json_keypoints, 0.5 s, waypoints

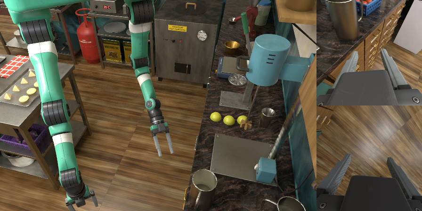R 388 -243 82, 0 0 -100, 0 -100 0, 80. L 306 170 137, 84 -10 -53, -3 -99 13, 50. Base. Camera 954 -130 1121, -67 28 -69, 40 92 -2
{"right": {"points": [388.4, -243.1, 202.2, 388.4, -193.1, 82.2, 388.4, -293.1, 82.1]}, "left": {"points": [204.5, 182.1, 200.2, 304.8, 135.8, 141.7, 306.9, 205.2, 132.3]}, "base": [0.0, 0.0, 0.000]}

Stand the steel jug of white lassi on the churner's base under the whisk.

{"right": {"points": [388.5, -243.1, 202.1, 388.5, -193.1, 82.1, 388.5, -293.1, 82.1]}, "left": {"points": [217.0, 183.2, 211.2, 324.7, 146.0, 160.0, 322.6, 215.5, 152.7]}, "base": [-0.1, -0.1, 0.000]}
